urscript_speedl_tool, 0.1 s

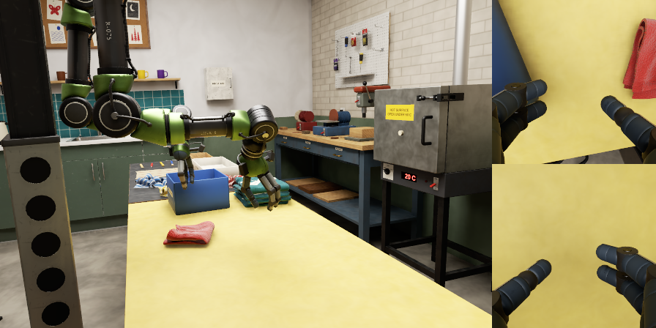R 37 286 996, 23 97 7, 72 -12 -69, 44, tips 0 -31 145, 12 30 147, -12 30 146. L -224 279 1284, 9 100 3, -5 3 -100, 53, tips 0 36 146, 12 -35 147, -12 -35 146. Base. Camera 1227, -1 17 99, 100 4 0

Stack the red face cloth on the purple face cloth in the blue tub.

speedl(in_tool([0.000, 0.000, 0.000, 0.00, 0.00, 0.00]), a=5) # right
rq_move(166) # right
set_thumb([0.000, 0.000, 0.000]) # right
set_index([0.000, 0.000, 0.000]) # right
set_middle([0.000, 0.000, 0.000]) # right
speedl(in_tool([0.029, 0.094, 0.064, -0.07, -0.10, 0.01]), a=5) # left
rq_move(145) # left
set_thumb([0.000, 0.000, 0.000]) # left
set_index([0.000, 0.000, 0.000]) # left
set_middle([0.000, 0.000, 0.000]) # left
set_base([0.000, 0.000, 0.00])
